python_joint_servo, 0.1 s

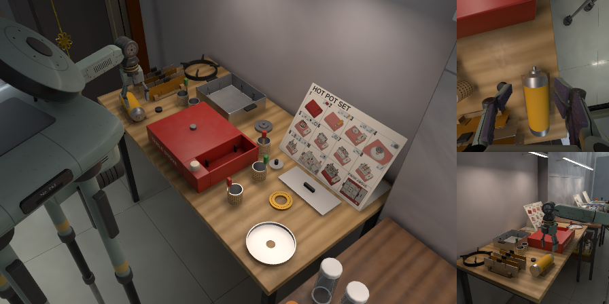R joints -80 99 82 90 80 99 110, 676 304 118, -1 -1 -100, -85 53 0, 76. Torso joints 607. Base. Camera -241 -775 1080, 61 40 -68, 55 -83 0
arm.servo_j([-1.390, 1.725, 1.425, 1.566, 1.399, 1.727, 1.924])
arm.gripper.move(0.076)
torso.move(0.607)
base.move(0.000, 0.000, 0.000)

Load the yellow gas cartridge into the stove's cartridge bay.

arm.servo_j([-1.343, 1.714, 1.465, 1.378, 1.452, 1.705, 2.005])
